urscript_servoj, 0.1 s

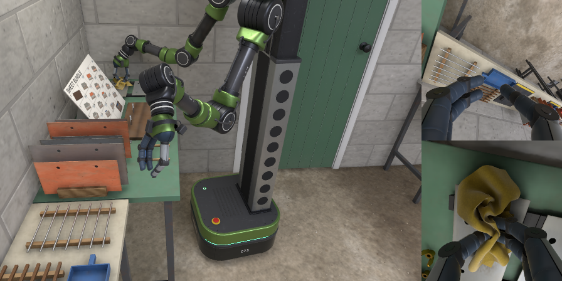R joints 40 24 74 35 -68 127, 582 -546 832, 10 2 -99, -98 -15 -10, 0, tips 0 -5 144, 12 8 145, -12 8 146. L joints 34 25 111 -41 -100 -113, 505 592 1057, 31 24 -92, -40 91 10, 24, tips 0 21 146, 12 -20 146, -12 -20 146. Torso joints 622. Base. Camera 536 1246 1583, -23 -80 -56, -97 25 5
servoj([0.6939, 0.4174, 1.2979, 0.6161, -1.1902, 2.2215]) # right
rq_move(255) # right
set_thumb([0.000, -0.005, 0.144]) # right
set_index([0.012, 0.008, 0.145]) # right
set_middle([-0.012, 0.008, 0.146]) # right
servoj([0.5891, 0.4316, 1.9328, -0.7154, -1.7403, -1.9761]) # left
rq_move(207) # left
set_thumb([0.000, 0.021, 0.146]) # left
set_index([0.012, -0.020, 0.146]) # left
set_middle([-0.012, -0.020, 0.146]) # left
set_torso([0.622])
set_base([0.000, 0.000, 0.0000])

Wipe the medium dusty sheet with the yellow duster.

servoj([0.6063, 0.3399, 1.4036, 0.5669, -1.1682, 2.3186]) # right
rq_move(254) # right
set_thumb([0.000, 0.027, 0.122]) # right
set_index([0.012, -0.016, 0.132]) # right
set_middle([-0.012, -0.019, 0.131]) # right
servoj([0.5882, 0.4321, 1.9331, -0.7163, -1.7412, -1.9763]) # left
set_index([0.012, -0.020, 0.147]) # left
set_middle([-0.012, -0.020, 0.147]) # left
set_base([0.000, 0.000, 0.0006])
